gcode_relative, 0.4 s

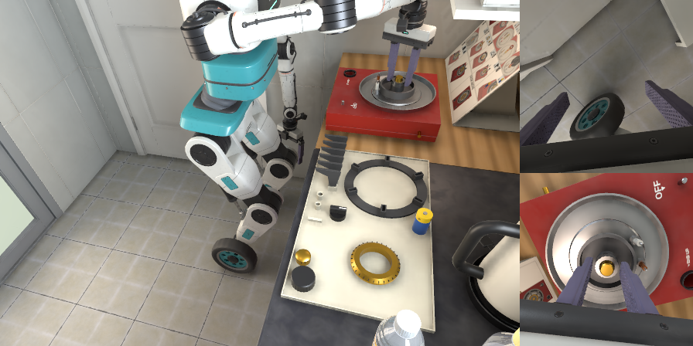R 523 55 907, 0 0 -100, -91 42 0, 46. L 100 318 288, -2 -6 -100, 88 -48 1, 128. Base. Camera 463 -1016 1512, -27 67 -69, 95 30 -8

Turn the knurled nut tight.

T1 G91 G1 X0.1 Y0.4 Z0.1 A0.0 B0.0 C0.2 S0.0
